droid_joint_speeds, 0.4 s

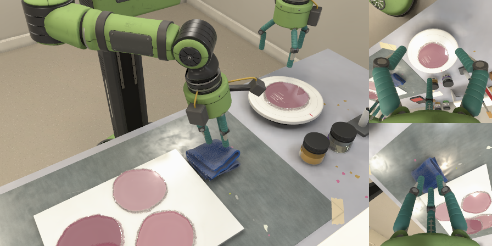R joints 93 22 -94 65 -81 76 -50, 607 -80 942, 10 22 -97, 99 2 10, 30. L joints 86 46 -75 99 89 -103 52, 488 216 981, 0 0 -100, 0 100 0, 102. Torso joints 697. Camera 997 -416 1451, -62 40 -68, 54 84 0

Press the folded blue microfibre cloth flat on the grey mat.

[-0.15, -0.08, 0.02, -0.26, -0.01, -0.16, -0.22, 0.71, 0.00, 0.00, 0.00, 0.00, 0.00, 0.00, 0.00, 0.00, 0.000]
